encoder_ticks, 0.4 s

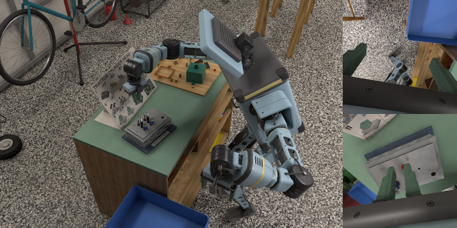R joints 117 23 -79 70 88 -101 109, 603 -155 200, 0 0 -100, -88 -47 0, 15. L joints 96 87 -46 107 97 -115 65, 374 512 258, 0 0 -100, 70 -72 0, 110. Torso joints 425. Base. Camera 654 1190 1399, -12 -70 -70, -98 20 -4
3379,2310,1145,2845,3048,894,3288,15,3137,3033,1527,3260,3146,744,2790,110,425,0,0,2048

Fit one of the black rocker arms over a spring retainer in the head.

3379,2313,1145,2849,3049,894,3289,15,3138,3034,1528,3264,3148,743,2793,110,425,50,53,1940
